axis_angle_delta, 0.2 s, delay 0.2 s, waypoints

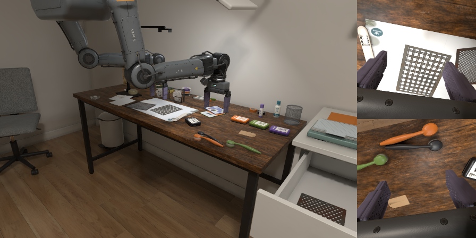R 430 -388 157, 0 0 -100, 0 100 0, 94. L 462 32 123, 0 0 -100, 0 100 0, 94. Base. Camera -438 -921 491, 70 61 -37, 66 -75 1

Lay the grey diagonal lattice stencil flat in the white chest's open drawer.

right position: 0.0 0.0 0.0
left position: 0.0 0.0 0.0
base: -0.1 12.5 0.0
